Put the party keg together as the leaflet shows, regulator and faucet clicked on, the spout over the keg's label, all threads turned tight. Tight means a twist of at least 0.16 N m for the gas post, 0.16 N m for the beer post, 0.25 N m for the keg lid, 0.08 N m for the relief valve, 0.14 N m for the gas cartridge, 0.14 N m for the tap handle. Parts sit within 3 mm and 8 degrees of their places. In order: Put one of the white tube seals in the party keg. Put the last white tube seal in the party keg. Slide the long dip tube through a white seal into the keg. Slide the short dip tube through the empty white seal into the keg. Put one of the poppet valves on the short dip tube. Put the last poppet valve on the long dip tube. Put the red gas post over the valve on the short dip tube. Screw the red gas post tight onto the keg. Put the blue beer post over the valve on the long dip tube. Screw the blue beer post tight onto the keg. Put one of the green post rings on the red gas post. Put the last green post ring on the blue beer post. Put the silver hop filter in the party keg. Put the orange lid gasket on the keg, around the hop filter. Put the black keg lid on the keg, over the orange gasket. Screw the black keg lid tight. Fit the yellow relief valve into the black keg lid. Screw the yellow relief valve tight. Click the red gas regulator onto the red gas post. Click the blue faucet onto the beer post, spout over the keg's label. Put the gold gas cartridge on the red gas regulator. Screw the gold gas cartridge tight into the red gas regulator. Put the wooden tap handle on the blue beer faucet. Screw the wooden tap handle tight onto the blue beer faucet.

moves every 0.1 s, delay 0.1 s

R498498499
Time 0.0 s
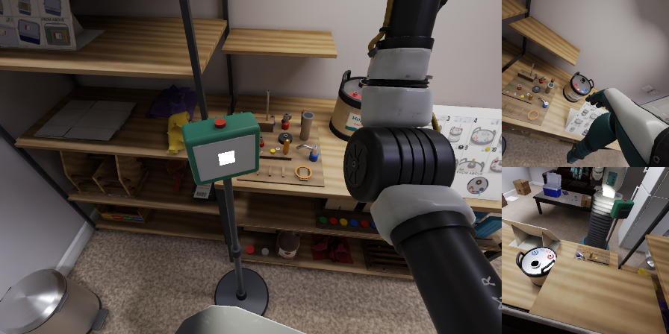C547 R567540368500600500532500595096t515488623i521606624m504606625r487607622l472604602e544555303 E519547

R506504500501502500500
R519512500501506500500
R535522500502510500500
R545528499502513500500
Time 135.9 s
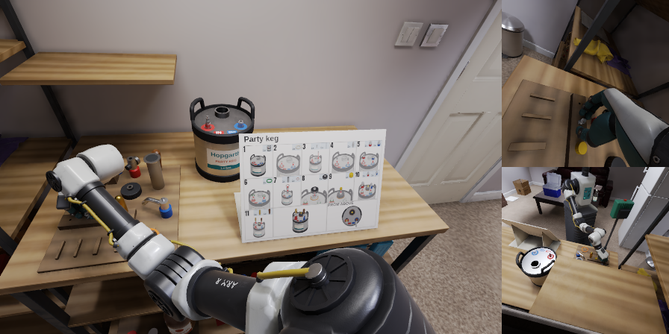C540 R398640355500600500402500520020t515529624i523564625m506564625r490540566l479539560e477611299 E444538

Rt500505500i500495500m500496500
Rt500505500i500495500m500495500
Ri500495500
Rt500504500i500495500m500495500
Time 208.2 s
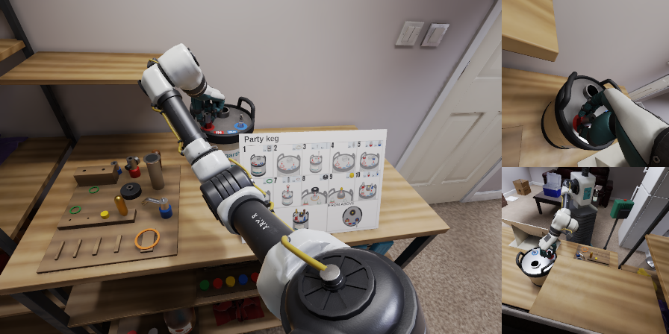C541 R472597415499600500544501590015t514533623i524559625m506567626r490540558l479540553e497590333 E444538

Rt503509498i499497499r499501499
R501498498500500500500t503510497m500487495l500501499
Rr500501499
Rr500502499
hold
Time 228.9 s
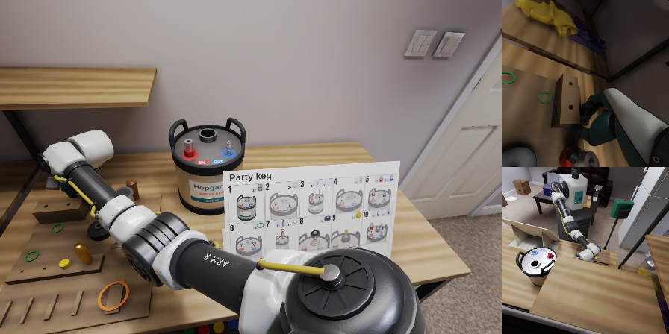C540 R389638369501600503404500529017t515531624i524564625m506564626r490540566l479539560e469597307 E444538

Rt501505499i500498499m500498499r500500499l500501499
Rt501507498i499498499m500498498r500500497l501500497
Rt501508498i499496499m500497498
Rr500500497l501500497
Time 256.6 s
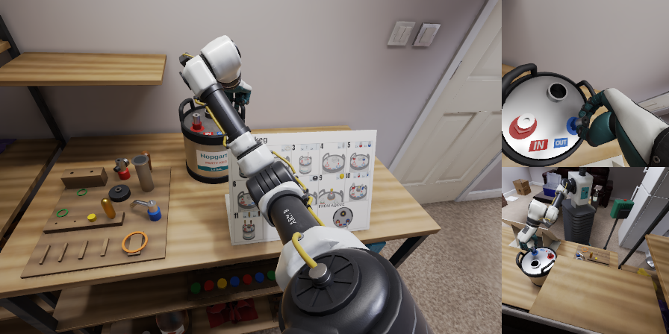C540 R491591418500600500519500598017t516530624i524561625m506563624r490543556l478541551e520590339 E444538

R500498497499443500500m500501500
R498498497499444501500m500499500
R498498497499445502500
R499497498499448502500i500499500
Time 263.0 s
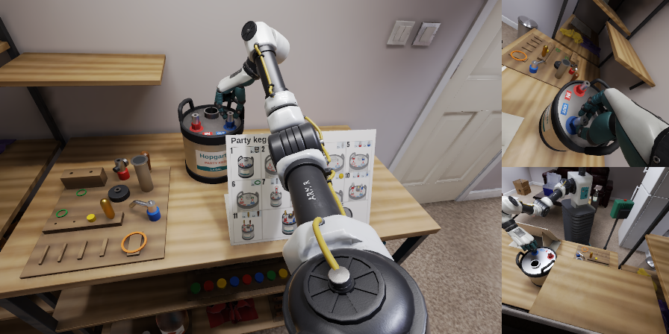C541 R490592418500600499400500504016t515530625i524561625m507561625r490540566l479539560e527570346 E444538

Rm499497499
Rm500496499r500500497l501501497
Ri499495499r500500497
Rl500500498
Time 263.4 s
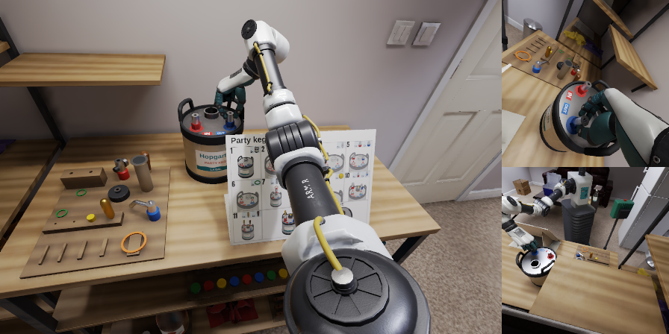C541 R490592418500600499400500502014t515532624i524561625m506560625r490540562l479540556e526569347 E444538

R500498497501508500500t500509497r500500497l500500498
R501498497501520500500
R501498497500530500500i499496499r500501497l500501498
R501498497500534500500
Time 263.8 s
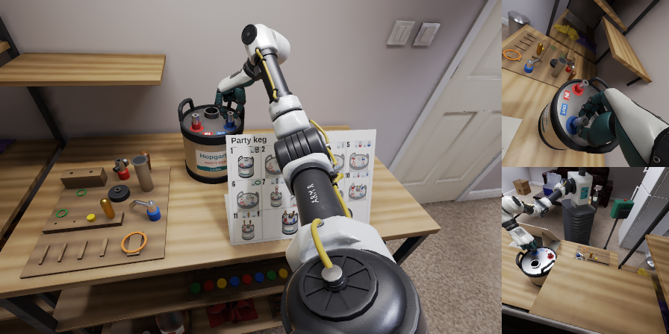C541 R491592418500600500402500518014t514532624i524560625m507560625r490540559l479540554e531572346 E444538

R500498497500539500500
R500498497500544500500t503509498r499501498l500501498
R500498497500549500500
R499498497501552500500
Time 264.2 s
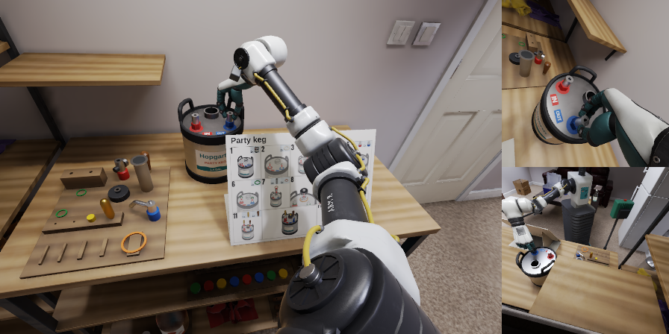C541 R490592418501600499429501571014t514532624i523561625m507561625r490542556l478541551e549576341 E444538

R499498498501554500500m499494498r500502499
R499498498501556500500
R499498499500556500500
R499498498500556499500
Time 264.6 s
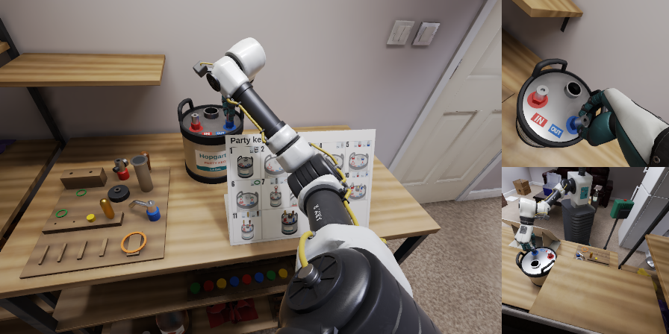C541 R490592418500600500493500600014t514532624i523561625m506560625r490543556l478541551e533588340 E444538

R499499498499557499500
R499498497500535499500t501505499i500498499m500498499
R500498497500495499500t500501500i500501500m500501500
R501498498500461499500t500497500i500502500m500502500
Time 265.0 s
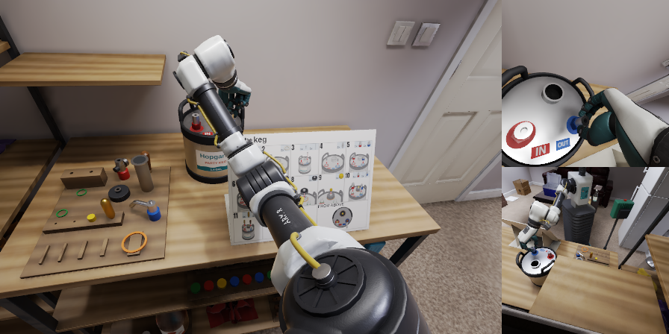C540 R491592418500600500540500592014t514532624i524561625m506561626r490543556l478541551e514590339 E444538

R502498498500446499500t501496500i500504500m500503500
R501497498500444500500
R500497497499444501500t500498500
R499496497499445501500i500502500m500502500r500498504l500500503
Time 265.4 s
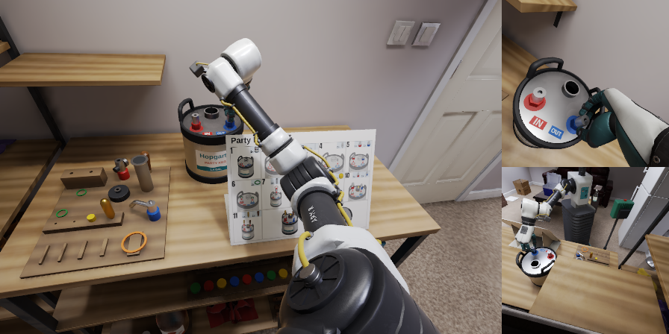C541 R490592418501600500474500597021t514528624i524565625m506564626r490543556l478541551e537587340 E444538

R500496498499447501500t501500500i500501500l500499503
R501496500500449501500r500499503
R501497501500452501500t501505500i500495500m501494499r500499508l501498507
R500498500500457501500m501494500r500499507
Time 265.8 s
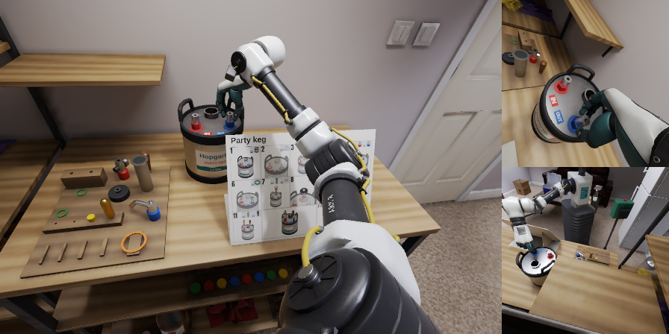C540 R490591418501600500418501558023t515528624i524566625m506566626r490541559l478540554e548576342 E444538

R499499499500461501500i500495500
R500498498500464501500t500499500i500499500m500499500l500500501
Rt500504499i500498500m500498499r500500499
R501498497501503500500t500509498i499497499m499497498r500500497l501500497
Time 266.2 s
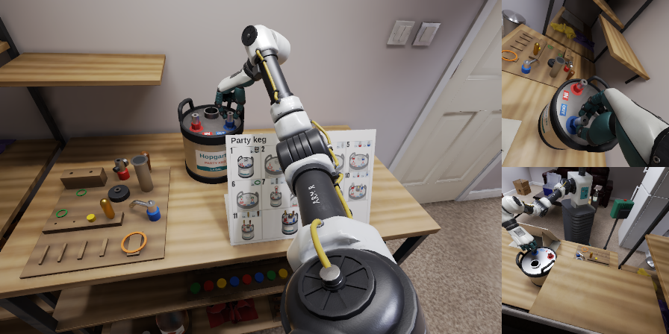C541 R490591418500600499401500511016t515530625i524562626m507561626r490540566l479539560e532573346 E444538

R502498497501524499500t500506499i499498499m500498499
R501498497500535499500r500500497
R500498497500540500500i500497499m500497499r500500497l500500497
R499498497500545500500t502505498
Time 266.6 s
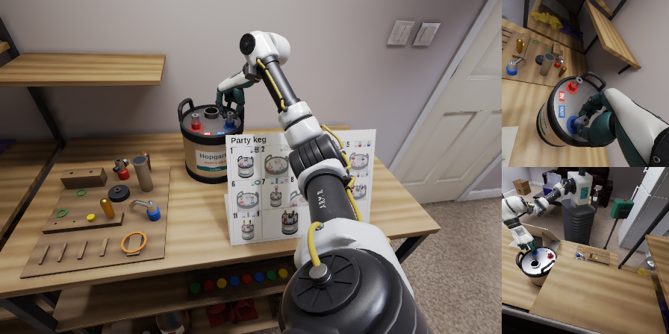C541 R490592418501600499408501540015t514532624i523562625m507562625r490540563l479539557e539575344 E444538

R499498497501548500500t502507498i499496499m499495498r500500497
R499498497501552500500t502507498i499495499r500500497l501501498
R499498498501554500500m500494497l501501498
R499498499500555500500r500501497l500501498
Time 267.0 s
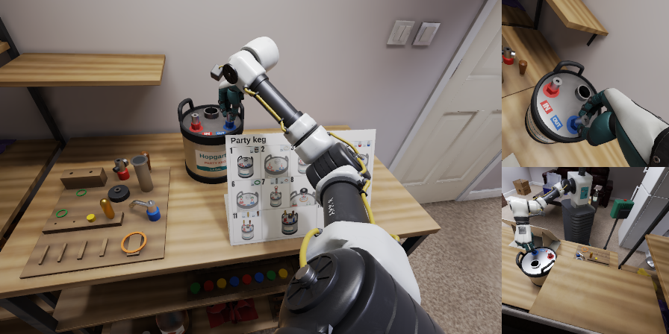C541 R490592418501600500450500587014t514533624i524561625m506562625r490540559l479540554e549578341 E444538

R499498499500555500500t502507498l500501498
R500498498500557500500
R500498497500557499500
R499498496t501504499i500499499m500498499
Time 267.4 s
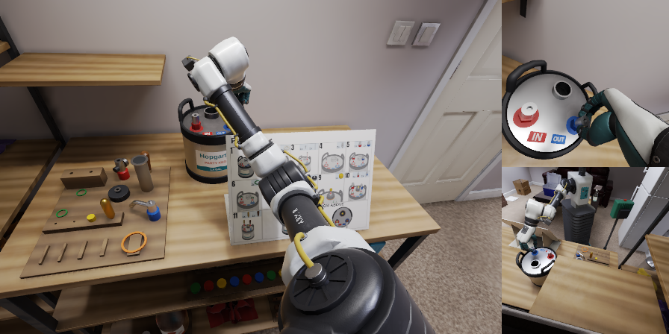C540 R490592418499600500521500598014t515532624i524560625m506561625r490541557l479541552e526590340 E444538

R499498497500495498500t499500500i499500500m500501500l500500501
R501498498500461499500t500497500i500502500m500501500
R502497498500445500500t500496500i500503500m500503500
R501497497499444500500
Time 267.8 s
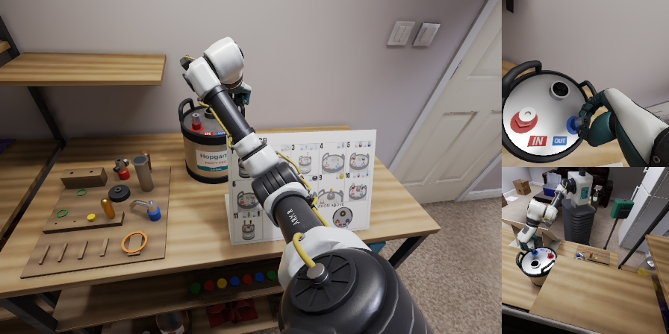C540 R491592418501600500511500599017t514530624i523562626m506562625r490541557l478541552e522591339 E444538

R499497497499444500500m500502500
R499498497499445501500
R499497498499446501500
R501497500500449502500
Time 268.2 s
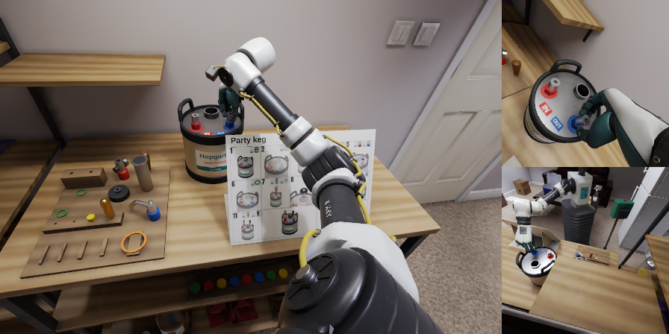C540 R490592417502600500442501581021t514528624i524564625m506565625r490541557l478541552e547580341 E444538

R500497501500452502500t501504500i500495500m500501500r500499509l500498507
R501498500500457501500
R500498498500461501500t501504500
R500498498500464500500t500501501i500501500
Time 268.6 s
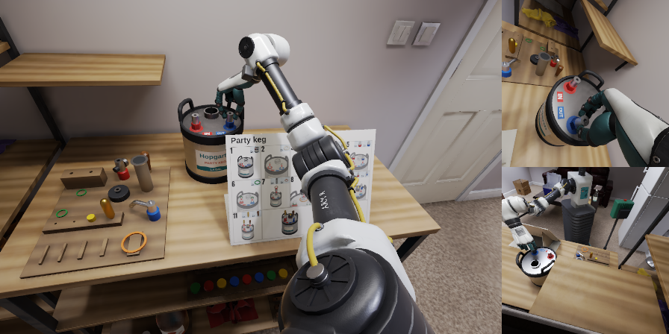C541 R490592418500600500406500534018t515531624i524561626m506566625r490540565l478539559e541575344 E444538

Rt500503499i499498499m500498499
R500498497500503500500t500505498i499495498m500497499r500500497l501501498
R501498497501525499500t501508497m500497499
R502498497501534499500t500504499i500498500m500499500l501501497
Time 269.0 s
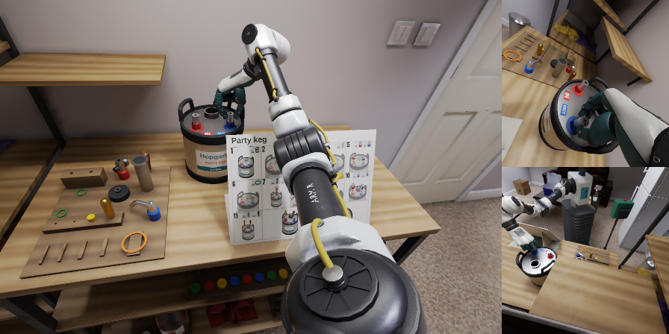C541 R491592418500600499402500517016t515531624i524561625m506564624r490540564l479539558e531572346 E444538

R500498497501539500500i499497499r500500497l500500498
R499498498500544500500t501503500i499496499l500500498
R499498497500548501500t502504499i499495498m500498499r500500497l500500498
R499498498500552501500t502505499r500500497l500501498
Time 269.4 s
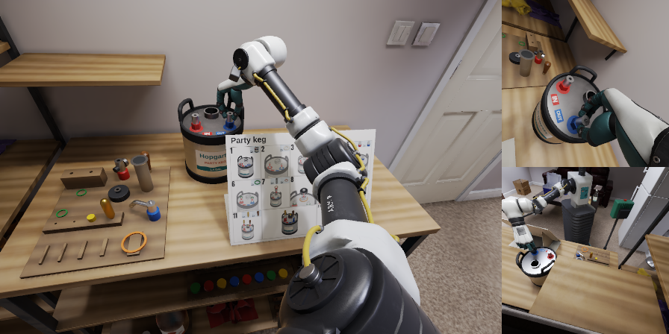C540 R490592418501600499424501565015t514532624i524560625m506564624r491540561l479540556e547576342 E444538

R500498499501554500500t502506498i499496499m500497499l500501498
R500498499501556500500t501504499r500501498l500501498
R500498499501555500500t501506498r499501498l500501498
R501498499500557499500l500501498
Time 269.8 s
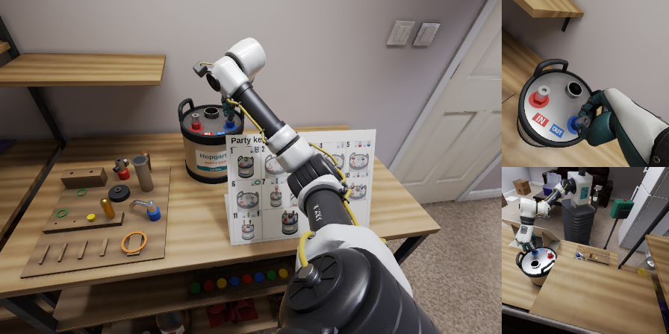C540 R490592418500600500484500599014t516533624i524559625m507564624r491541558l478541553e540585341 E444538

R501498498500557499500r499501498
R501498497500535498500t500503499i500498499m500499499r500501500
R502498498501495499500t500499500i500499500m500499500r501500501l500499501
R504498498500460499500t500497501i500502500m500501500
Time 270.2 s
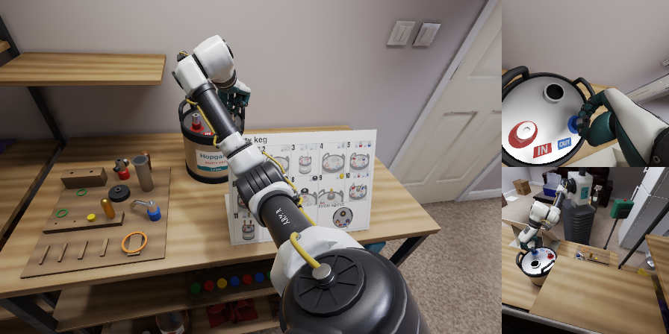C541 R490592418500600500541500591014t515534623i524560625m507565624r490542557l478542551e514590338 E444538

R504497498500445500500
R502497498500443500500t500499500
R500498498500443500500m500499500
R499497497500443500500
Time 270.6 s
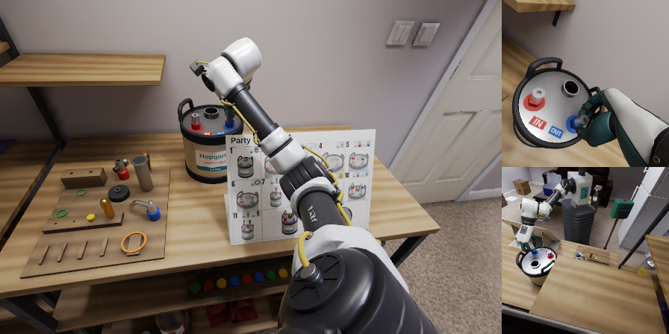C540 R490592418501600499476501597019t516531624i524563625m507566624r491541558l478541553e536587341 E444538

R499497498500445501500i499498499
R500496499500448502500m500499500
R500497499500451502500t499503501i500499500m500501501r499499508l501498507
R500496499501456501500t499502501i500501501
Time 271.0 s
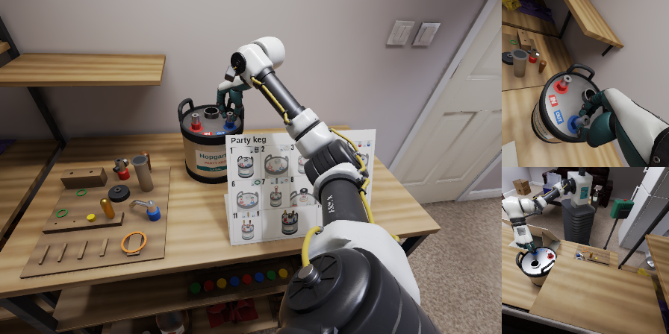C540 R491592418501600499415501552017t516531624i524562625m507564625r491541559l478540554e545576343 E444538

R500497499501461501500t499503501
R500498499500464501500t500502499i500499499m500499499
R500498498500471500500t500506498i500496499m499496499r500501499l500501499
R499498496500483500500t501509496i499494498m499495498r500500497l501500497
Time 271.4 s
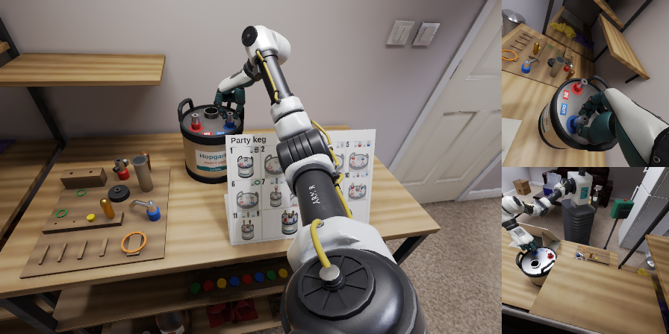C541 R490592418500600499401500511017t515532625i524563625m507565625r490540566l479539559e532573346 E444538

Ri499496499
Rt500510497i499496499m500497499r500500497l501501497
Rr500500497l501500497
R500497498501503500500
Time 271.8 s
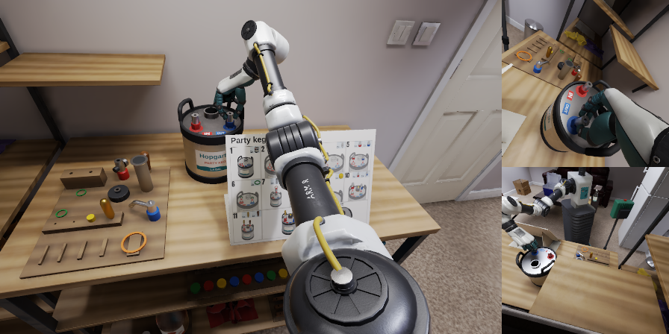C541 R490592418500600499400500501014t515532624i523561625m506562624r490540562l479539556e526569347 E444538

R500497498501514500500r500500497l500500498
R501498498501526500500i500497499l500500498
R501498497500533500500t501510497r500501497
R501498497500538500500l500501498
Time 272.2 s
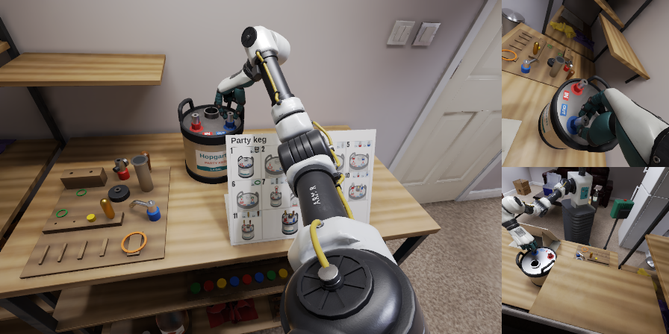C541 R491592418500600500403500523014t514532624i524560625m506561624r490540559l479539553e533573345 E444538

R500498498500542500500
R499498497501546500500
R499498497500550500500t503509498i499496499r500501499l500501499
R499498498500553500500
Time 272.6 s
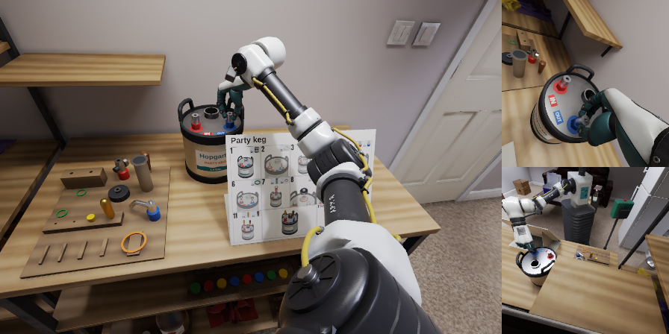C541 R490592418501600500429501571014t514533624i524561625m506562624r490541557l479540552e549576342 E444538

R499498499500555500500
R499498499501556500500t502508498m500496499r499501499l500501500
R499498498500556500500
R500498498500557500500
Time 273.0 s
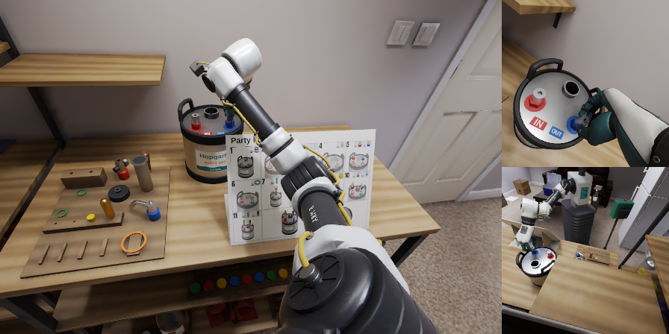C540 R490592418500600500493499600014t515532624i524561625m506562624r490542556l478542551e537587341 E444538

R499498497499550499500t502507498i499497499m500498499
R499498497499516499500t501503500i500499500m500499500
R500498498499477499500t500499500i500501500m500501500
R502498498500451499500t500496500i500503500m500502500
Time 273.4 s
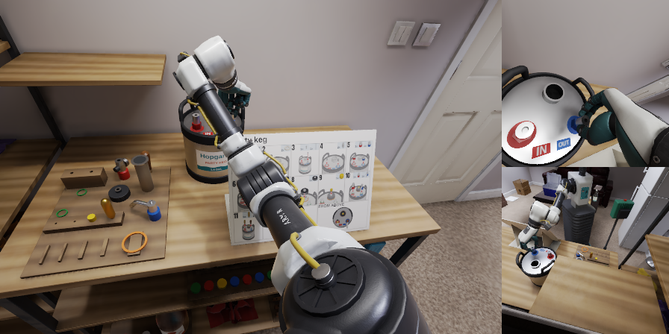C540 R491592418500600500528500596015t515532625i524561625m506563625r489542556l478542551e520591339 E444538

R502498498500444500500m500503500
R500498497499444500500m500502500
R499497497499444500500t500499500i500502500r500500502l500499501
R499497498499445501500t500499500r500499504l501498505
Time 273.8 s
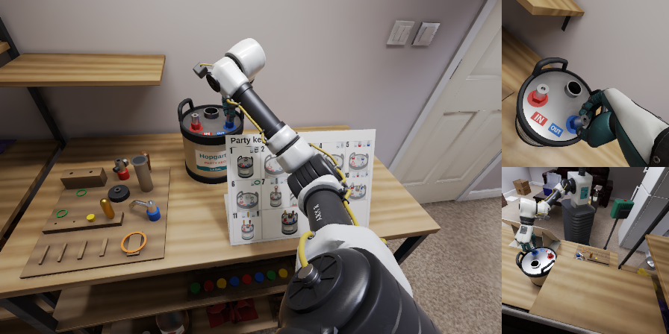C540 R490592418501600500466500594021t515529624i524564625m506565625r489542556l478542551e540585341 E444538

R500497499499447501500
R501497500499451502500t500501500i500499500r500498507
R500498500500454501500t500505500i500496500m500496500r500499506l501499505
R500498500500459501500
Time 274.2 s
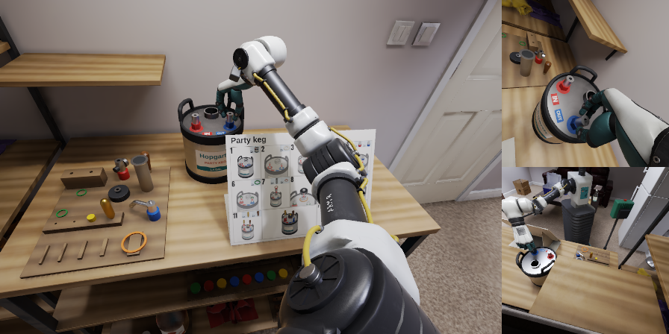C540 R491592418501600500414501552021t515529624i524565625m506565625r490540562l479540556e547576342 E444538

R500498499500463501500t500504500i500495500
R500498498500468500500t500501500i500499500m500501500l500500501
R500498497500490500500t500505498i499498499m500500499r500500499l500500499
R500498497500514499500t500510497i499496498m500498499r500500497l500500497
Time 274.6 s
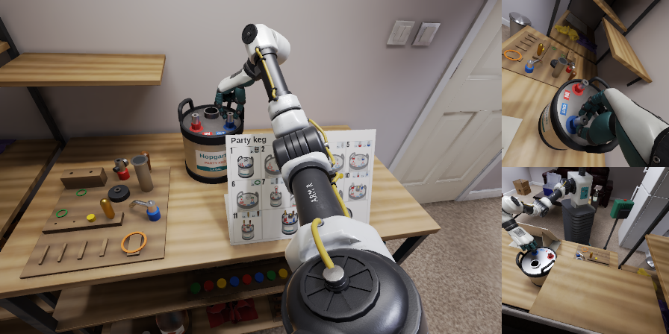C541 R490592418500600500400500508017t515530625i524562626m506562625r490540566l479539560e530572346 E444538

R502498497501530499500m500497499l501500497
R501498497501536500500t501506498m500499500r500500497
R500498497501541500500t502505499m500498500r500500497l501501498
R499498497500546501500i499496499l501501498
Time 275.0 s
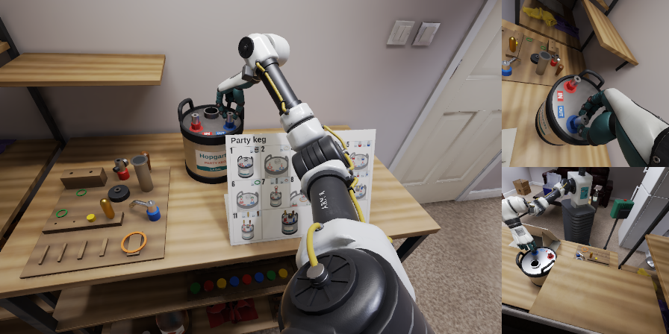C541 R491592418501600500411501545014t514533624i524562625m506562624r490540563l479539557e541576344 E444538

R498498497500550501500t502505499m500497499r500500497l500500498
R499498498500552501500t502507498i499496499r500501497l500500498
R499498498500554500500t503508498i499495499m500496498l500500498
R499498499500555500500r500501497l500501498
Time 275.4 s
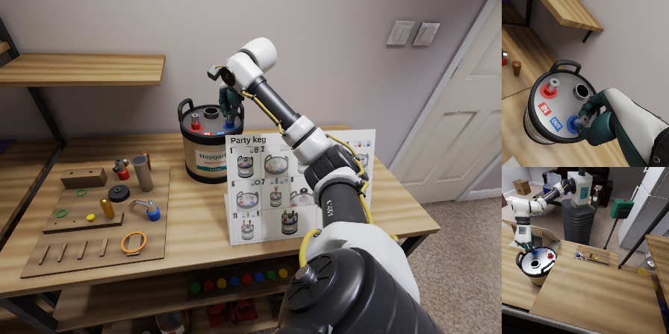C540 R490592418500600500456500590014t514532624i523561625m506562625r490541559l479540554e548579341 E444538

R499498499500557500500r500501498l500501498
R499498498500557499500t502509498r500501498
R499498497500553499500t502508498i500497499
R499498497500520499500t501503500i500499500m500499500r500500501
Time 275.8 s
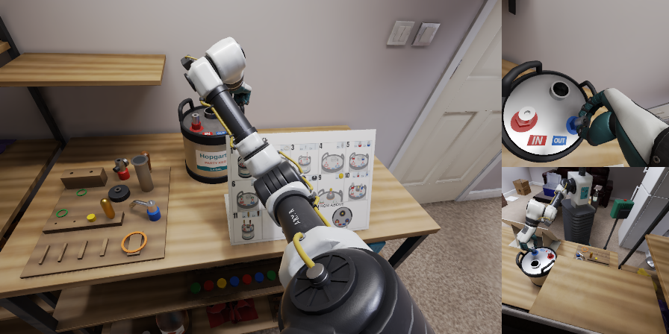C540 R490592418499600500528500596014t515532624i523560625m506561624r490542557l478541552e523590340 E444538

R500498498500480499500t500499500i500501500m500501500l500500501
R502498498499452499500t500496500i500503500m500502500
R502498498499444499500m500503500
R500498497499444500500
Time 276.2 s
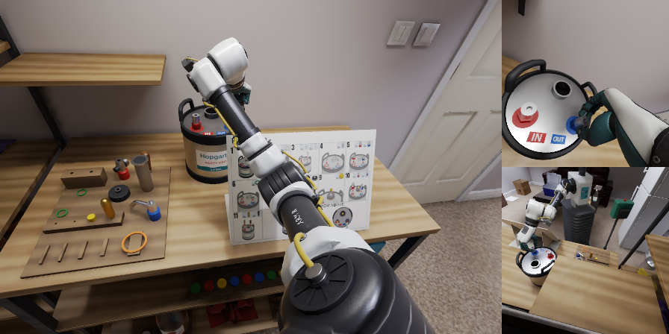C540 R491592418501600500504500600018t515529624i524563625m506563624r490542558l478541552e525590340 E444538

R498498497499444501500m500501500
R499497497499446501500i500501500r500499503l500500502
R500497499499448501500i500501500r500498503
R501497500499450502500
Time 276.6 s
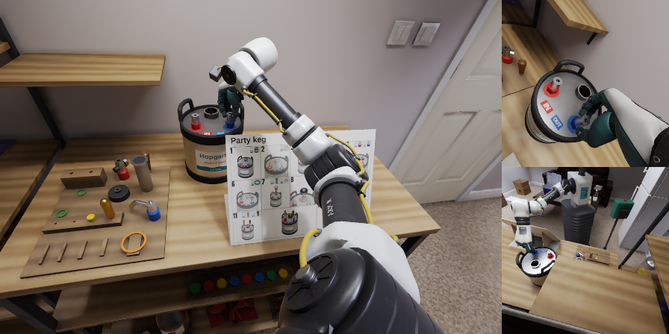C540 R490592418502600500437501578021t515528624i524564625m506564625r490541559l478541553e548579341 E444538

R500498500499453502500t500505500i500496500m500501501r500500506l501498506
R500498499500458501500
R500498499501462501500i500495500
R500498498501466500500t500501500i499500500m500499500
